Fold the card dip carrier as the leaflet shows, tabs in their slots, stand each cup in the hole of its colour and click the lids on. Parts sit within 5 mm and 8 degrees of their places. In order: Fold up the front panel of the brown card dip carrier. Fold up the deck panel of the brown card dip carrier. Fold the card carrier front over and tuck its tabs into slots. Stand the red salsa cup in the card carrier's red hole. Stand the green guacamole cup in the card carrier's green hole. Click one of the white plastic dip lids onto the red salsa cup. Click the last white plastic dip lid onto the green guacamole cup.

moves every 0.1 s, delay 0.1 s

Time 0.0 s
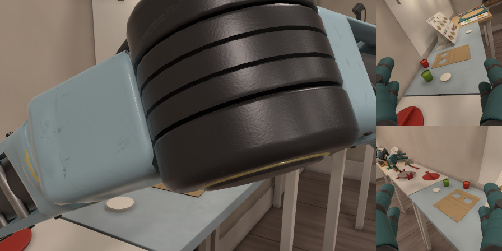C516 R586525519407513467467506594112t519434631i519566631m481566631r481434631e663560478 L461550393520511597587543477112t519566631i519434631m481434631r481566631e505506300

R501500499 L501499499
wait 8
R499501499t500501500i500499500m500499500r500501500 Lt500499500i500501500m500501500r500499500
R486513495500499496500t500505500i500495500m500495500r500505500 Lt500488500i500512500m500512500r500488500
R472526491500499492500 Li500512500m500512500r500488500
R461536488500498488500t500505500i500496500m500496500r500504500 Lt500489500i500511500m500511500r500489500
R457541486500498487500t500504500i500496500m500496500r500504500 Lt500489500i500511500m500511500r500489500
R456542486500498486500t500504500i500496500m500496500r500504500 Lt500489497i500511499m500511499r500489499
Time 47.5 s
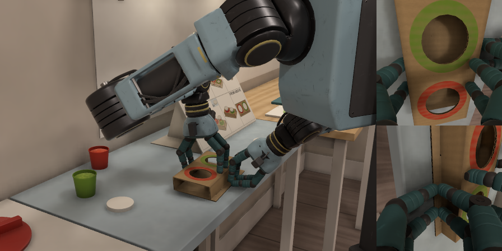C516 R531604495438572532436431533000t518492631i519504630m481504630r481492631e629557519 L512598499515599493588483456078t519547631i519452631m481452631r481545631e469545435

Lr500502500
Lt500501501
Lm500537497r500503501
Li500530499
Lt500506500i500525501m500533499r500509500
L511503496t500513499i500520503m500528502r500515499
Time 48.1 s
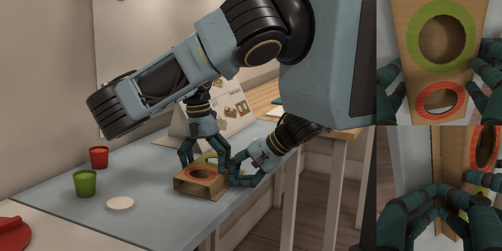C516 R531604495438572532436431533000t518492631i519504630m481504630r481492631e629557519 L512598499515599493588483456083t519549631i519450631m481449631r481547631e469545435

R494504505 L508500497t500514499i500519504m500527503r500517499
R499503502e498499501 L505497499t500508499i500520504m500528503r500511499
R504501499 L503494500499501498500t500501500i500520503m500528502r500501500
R512497496500500500500 L504488500500501499500t500497501i500518503m500526502
R519492494499500499500 L505480499501501502500i500514501m500522501r500496500
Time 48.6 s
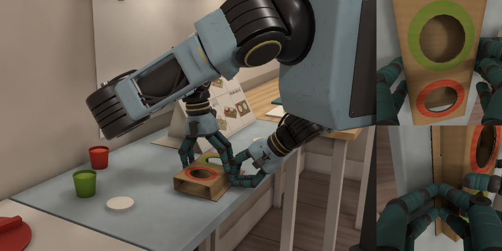C516 R532604494438572532436430533000t518492631i519505630m481505631r481493631e630557519 L512596499516598492588482456089t519560631i519454634m481455634r481560631e468544436

R526484495498500497500 L505468498503501505500i500508500m500515500
R532477499498500495500 L503459498504500508500t500499500i500499500m500506500
R537473511498500495500t500502499i500498498m500498498r500504498 L501453499506500510500i500485497m500488499
R541471525498500495500t500498500i500503500m500503500r500499499e540470518 L501454499506500511500i500482497m500477498e495481515
R543469536498500495500t500483500i500519500m500518500r500483500e548461518 L501466499504500508500i500484497m500477497e496483512
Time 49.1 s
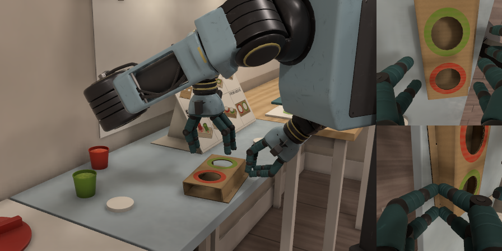C516 R545596497442576529432435535000t518492631i519506630m481507631r481493631e640551523 L513581499505600499589495454090t519558631i519452633m481458634r481558631e467540439

R542469539498500496500t500482500i500519500m500519500r500481500e550457514 Lm500484497e497488508
R530477529i500516500
R516487516m500508500r500492500 Li500498499
R506495505
R502499501500501499500 L500500499
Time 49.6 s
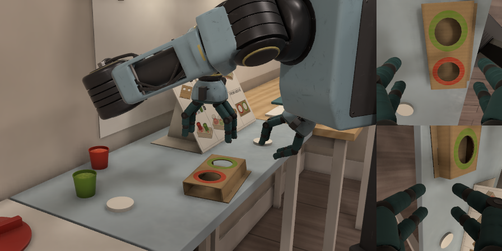C516 R555588508444578528430438536034t518475631i519525631m481525631r481475631e654540527 L513576499501600500589499454099t519558631i519442631m481443631r481558631e466537441

hold
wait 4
R500500499
hold
hold
Rt500505500i500496500m500495500r500505500 L505511497500499501500t500507500i500493500m500493500r500506500
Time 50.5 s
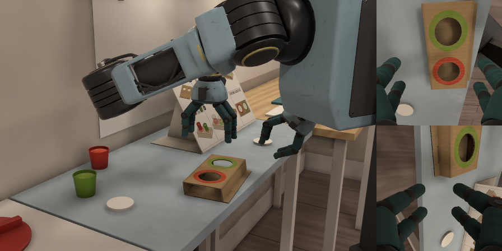C516 R556588508445579528430438536035t518474631i519526631m481525631r481475631e653540527 L513576499501600500589499454099t519558631i519442631m481443631r481558631e466537441

L509523495500497501500
Ri500496500r500505500 L512532494500496501500i500495500
R500500499t500505500i500496500m500495500r500505500 L513535493500496501500
Ri500496500m500496500r500505500 L512534494501496501500
Rt500504500i500496500m500496500r500505500 L510533495
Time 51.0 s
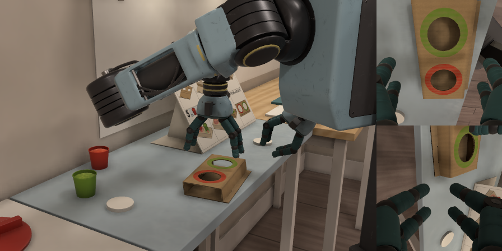C516 R555588508445579528430438536022t518482631i519520631m481519631r481482631e653540527 L517588497500600499591500459112t519565631i519436631m481436631r481564631e468542440

Rt500504500i500496500m500496500r500505500 L506530496501498500500
Rt500504500i500496500m500496500r500505500 L503528497
Rt500504500i500496500m500496500r500505500 L501527498
Rt500504500i500496500m500496500r500505500 L501525499
Rt500504500i500496500m500496500r500505500 L501518499
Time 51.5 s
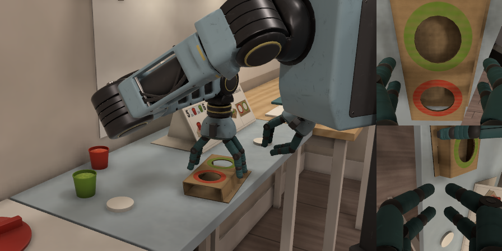C516 R555588508445579528430438536010t518488631i519514631m481513631r481489631e653540527 L519600496500600500592500460112t519565631i519436631m481436631r481564631e470546438

Rt500504500i500496500m500496500r500505500
Rt500505500i500496500m500496500r500505500
Rt500505500i500496500m500496500r500504500 Lt500494500i500506500m500505500r500494501
Rt500504500i500496500m500496500r500503500 Lt500489500i500510500m500510500
Ri500496500m500501500 Li500505500r500494500
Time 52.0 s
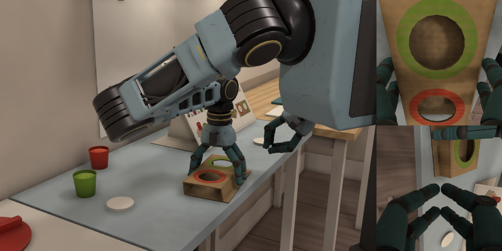C516 R555588508445579528430438536000t518494631i519509631m481508631r481494631e653540527 L519602496500600500592500460102t519559632i519441631m481440632r481560631e470547437

Ri500496500m500501500 Lt500496500i500505500m500504500r500495500
Ri500499500m500498500r500502499 Lt500502500i500499500m500498500r500496500
Rt500504498i500496498m500493498r500506497 Lt500494501i500509502m500509502r500493502
Lt500482502i500526502m500527502r500476503
Ri500495498 Lt500471500i500543498m500543498r500459499
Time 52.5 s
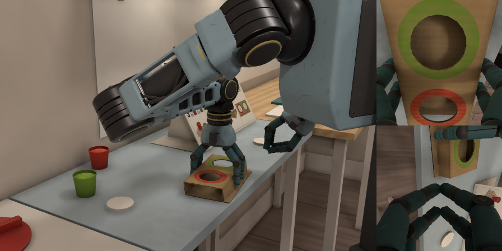C516 R555588508445579528430438536000t518495631i519508631m481508631r481495631e653540527 L519602496500600500592500460095t519556631i519444631m481444632r481556632e470547437

R498501498 L500500499t500469500i500545497m500545497r500454497
R487508491501498502500 L496500501i500542497m500542497
R474517483502497505500 L492500503t500472500i500537498m500536498r500459498
R464523477503496507500 L488500505t500474501i500533500m500533500r500463500
R460525474504496507500i500496498 L487500505t500476501i500530500m500530500r500465500
